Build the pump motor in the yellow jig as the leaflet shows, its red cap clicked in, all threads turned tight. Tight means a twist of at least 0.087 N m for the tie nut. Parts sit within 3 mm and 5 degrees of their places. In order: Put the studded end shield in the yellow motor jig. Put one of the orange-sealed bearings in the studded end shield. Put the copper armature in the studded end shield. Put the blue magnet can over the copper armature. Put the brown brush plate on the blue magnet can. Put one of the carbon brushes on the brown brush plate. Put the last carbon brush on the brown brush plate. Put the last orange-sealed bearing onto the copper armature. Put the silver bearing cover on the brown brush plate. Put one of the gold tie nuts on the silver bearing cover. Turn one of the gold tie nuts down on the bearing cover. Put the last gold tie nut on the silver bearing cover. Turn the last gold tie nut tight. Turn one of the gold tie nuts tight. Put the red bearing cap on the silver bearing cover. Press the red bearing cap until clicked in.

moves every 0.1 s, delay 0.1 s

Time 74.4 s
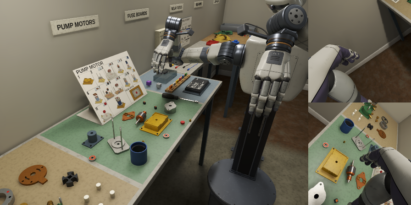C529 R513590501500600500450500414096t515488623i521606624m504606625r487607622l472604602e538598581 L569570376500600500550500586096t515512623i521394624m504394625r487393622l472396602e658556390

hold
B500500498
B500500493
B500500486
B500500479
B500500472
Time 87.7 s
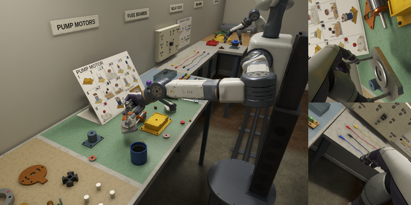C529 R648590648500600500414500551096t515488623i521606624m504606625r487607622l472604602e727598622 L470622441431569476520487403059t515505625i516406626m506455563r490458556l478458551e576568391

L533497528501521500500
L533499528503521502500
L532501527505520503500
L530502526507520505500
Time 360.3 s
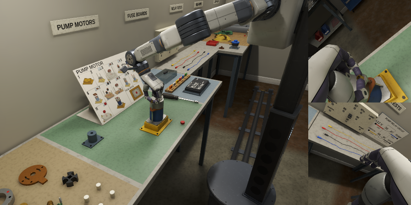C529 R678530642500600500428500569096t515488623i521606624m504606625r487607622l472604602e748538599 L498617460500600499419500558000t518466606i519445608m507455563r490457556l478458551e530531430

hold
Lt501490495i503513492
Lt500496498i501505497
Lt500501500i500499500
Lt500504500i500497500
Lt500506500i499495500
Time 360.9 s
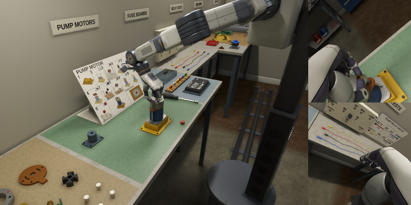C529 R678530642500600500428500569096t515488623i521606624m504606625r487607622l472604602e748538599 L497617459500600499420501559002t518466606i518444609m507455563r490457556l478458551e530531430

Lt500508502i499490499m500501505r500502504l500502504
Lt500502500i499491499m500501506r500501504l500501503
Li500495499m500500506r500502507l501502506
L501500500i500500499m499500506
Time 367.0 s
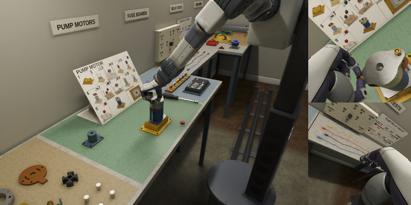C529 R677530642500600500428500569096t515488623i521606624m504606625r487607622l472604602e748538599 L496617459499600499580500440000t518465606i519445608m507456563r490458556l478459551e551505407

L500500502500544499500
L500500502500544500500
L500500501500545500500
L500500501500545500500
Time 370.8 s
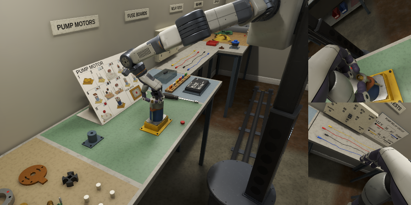C529 R677530642500600500428500569096t515488623i521606624m504606625r487607622l472604602e748538599 L497618460500600499403500523010t518471606i518435608m507456574r490459564l478461559e530531429

L498500500501444500500
L498499500501444500500
L498499499500444500500
L499499499500445500500
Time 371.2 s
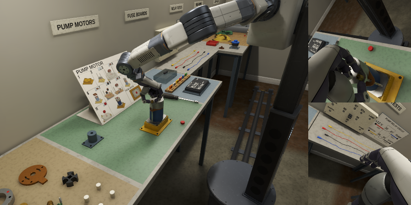C529 R677530642500600500428500569096t515488623i521606624m504606625r487607622l472604602e748538599 L496618460500600500411500454010t518471606i518435608m507456574r490459566l478461559e533528424

L499500499500444501500
L499500499501444501500
L499500499501444501500
L500500498501444500500
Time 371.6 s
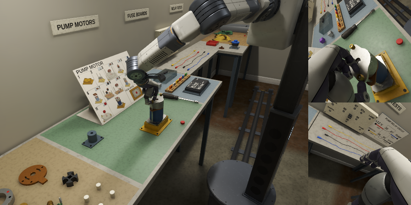C529 R677530642500600500428500569096t515488623i521606624m504606625r487607622l472604602e748538599 L496618460500600500464500407010t518471606i518435608m507456574r490459566l478461559e539518416

L500500498500444500500
L500500498500444500500
L500500498500445501500
L501500499500445501500
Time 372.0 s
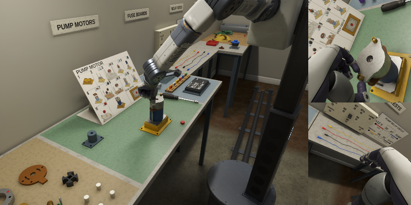C529 R677530642500600500428500569096t515488623i521606624m504606625r487607622l472604602e748538599 L495617459500600500536500407010t518471606i518435608m507456574r490459566l478461559e545507412

L502500498500445500500e518502486
L502500498500444500500
L500500499500444501500
L500500499500444500500
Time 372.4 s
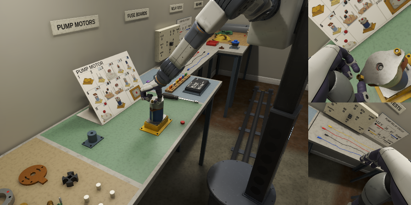C529 R677530642500600500428500569096t515488623i521606624m504606625r487607622l472604602e748538599 L496617458500600500589500454010t518471606i518435608m507456574r490459566l478461559e551506407

L501500500499444500500
L501500500499445500500
L501500500499445500500
L501500499499452500500
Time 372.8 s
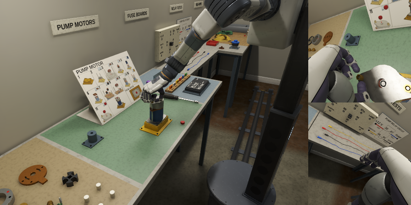C529 R677530642500600500428500569096t515488623i521606624m504606625r487607622l472604602e748538599 L496617458500600501597500524010t518471606i518435608m507456574r490459566l478461559e548511408

L501501500499464500500
L500501501499479500500
hold
L499500500
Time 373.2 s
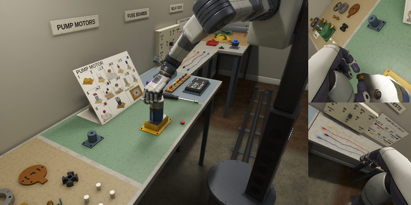C529 R677530642500600500428500569096t515488623i521606624m504606625r487607622l472604602e748538599 L497618458500600500578500563010t518471606i518435608m507456574r490459566l478461559e541517414

hold
hold
Lt500495500i501505500
hold
Li500505500
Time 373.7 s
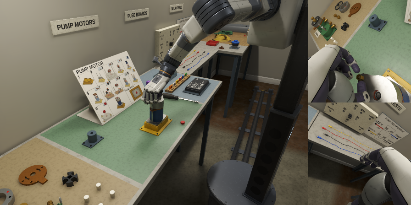C529 R677530642500600500428500569096t515488623i521606624m504606625r487607622l472604602e748538599 L497618458500600500578500563007t518469606i518438608m507456574r490459566l478461559e541517414

Li500505500
Lt500501500i500505500
Lt500504500i501505500
Li500502500
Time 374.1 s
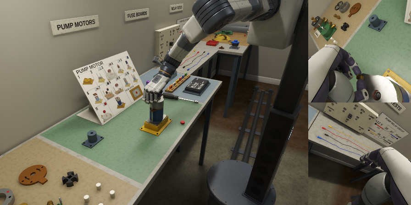C529 R677530642500600500428500569096t515488623i521606624m504606625r487607622l472604602e748538599 L497618458500600500578500563003t518467606i518443608m507456574r490459566l478461559e541517414

Lt500495498i501504497m500500499r500500499
Lt501487495i502509494m500500497r500500497l501500497
Lt502483492i503513491
Lm500500497r500500497
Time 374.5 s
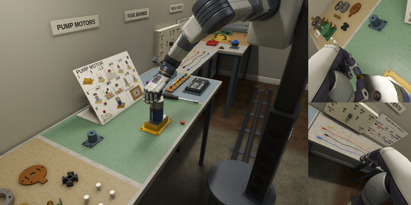C529 R677530642500600500428500569096t515488623i521606624m504606625r487607622l472604602e748538599 L497618458500600500578500563000t518466606i519445607m507456572r490459564l479461558e541517414

L499500501500501500500t501486492i502514491m500500497r500500497l501499498
L499500501500504500500m500500497l501499498
L499500501500511500500m500500497r500500497l500500498
L499500501500518500500m500500497l500500498
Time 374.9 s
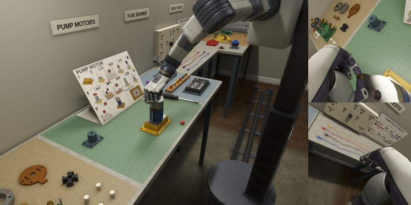C529 R677530642500600500428500569096t515488623i521606624m504606625r487607622l472604602e748538599 L497618458500600500580500560000t518465606i519445608m507456569r490459561l479460555e541517414

L498500501500528500500m500500497r500499497l500500498
L498500501500537500500
L498500501500543500500m500500497r500499497l500499498e521486484
L499500501500544500500
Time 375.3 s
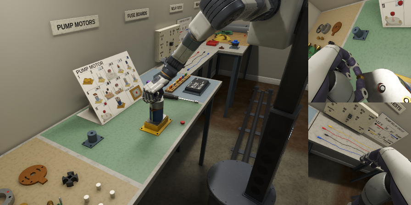C529 R677530642500600500428500569096t515488623i521606624m504606625r487607622l472604602e748538599 L496618458500600499597501526000t518465606i519445608m507456565r490459558l479460553e545513411

L499500501500544500500
L499501501500544499500t502486492m500499499r500499499l500499499
L499501501500543499500
L499500501501543499500
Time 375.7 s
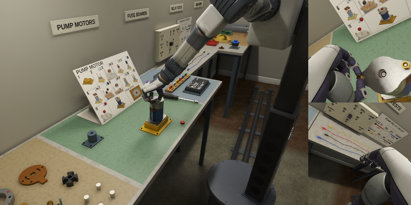C529 R678530642500600500428500569096t515488623i521606624m504606625r487607622l472604602e748538599 L496618458500600499595500469000t518465606i519445608m507455563r490458556l478459551e551509406

L499500501501543500500
L499500501501543500500
L499500502500544500500
L500500502500543500500
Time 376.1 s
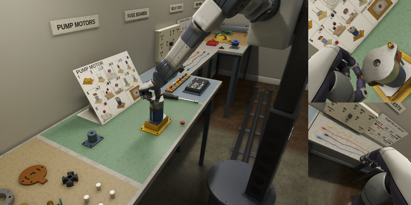C529 R677530642500600500428500569096t515488623i521606624m504606625r487607622l472604602e748538599 L495618459499600500563500423000t518465606i519445608m507455563r490458556l478458551e549505408

L500500501500544500500
L500501501500543499500
L501501501500543499500
L501500501500543499500
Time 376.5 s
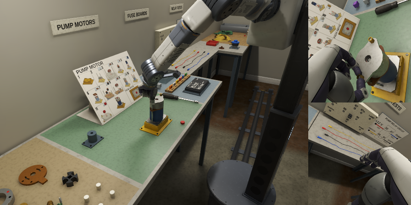C529 R677530642500600500428500569096t515488623i521606624m504606625r487607622l472604602e748538599 L495618460499600500511500401000t518465606i519445608m507455563r490458556l478458551e544508412

L501500501500544500500
L501501501499543500500
L501501501499543500500
L501501500499544500500
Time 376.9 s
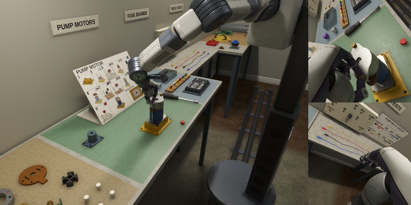C529 R677530642500600500428500569096t515488623i521606624m504606625r487607622l472604602e748538599 L496618460499600500456500410000t518465606i519445608m507455563r490458556l478458551e539516416

L501500500500544499500
L501500500500544499500
L501501500500543500500e488517517
L501501499499543500500
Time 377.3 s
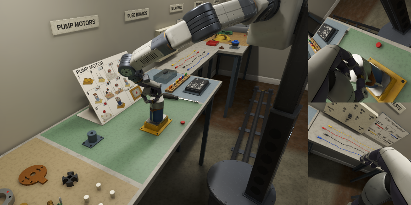C529 R677530642500600500428500569096t515488623i521606624m504606625r487607622l472604602e748538599 L496618460500600501414500449000t518465606i519444608m507455563r490458556l478458551e535526421

L501500499499543500500
L500501499499544500500
L500501499500544500500
L500501498500542500500
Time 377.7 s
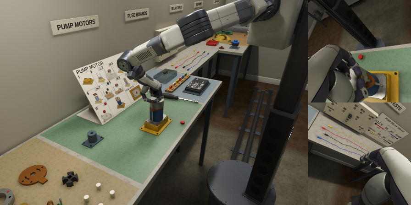C529 R677530642500600500428500569096t515488623i521606624m504606625r487607622l472604602e748538599 L497618460500600500400500503000t518465606i519444608m507455563r490458556l478458551e531531427

L500501499500534500500
L499500499500525501500
L499500499500513501500
hold
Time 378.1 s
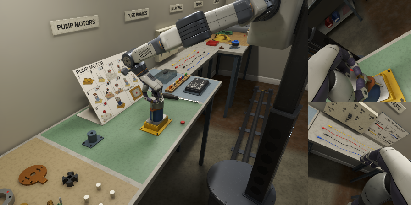C529 R678530642500600500428500569096t515488623i521606624m504606625r487607622l472604602e748538599 L497618460500600500410500544000t518465606i519444608m507455563r490458556l478458551e530532429

hold
L498500500500500500500t501490495i502512493r500499500
Lt500496498i500504498
Lt500501500i500499500r500501500
